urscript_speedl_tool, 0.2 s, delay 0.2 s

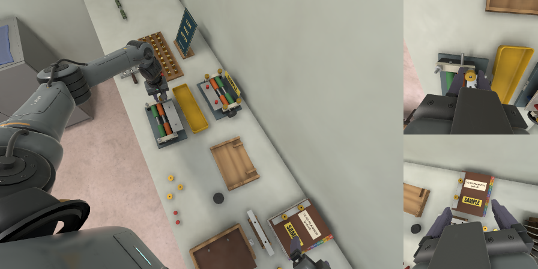R 338 700 -127, 38 82 43, 75 0 -66, 94. L -200 824 515, 0 100 0, 95 0 32, 32. Base. Head 42 69. Camera 902, 0 93 36, 100 0 0

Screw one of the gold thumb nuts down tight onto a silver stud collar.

speedl(in_tool([0.000, 0.000, 0.000, 0.00, 0.00, 0.00]), a=5) # right
rq_move(0) # right
speedl(in_tool([-0.001, -0.001, -0.004, 0.00, 0.00, 0.64]), a=5) # left
rq_move(255) # left
set_base([0.000, 0.000, 0.00])
set_head([0.00, 0.00])
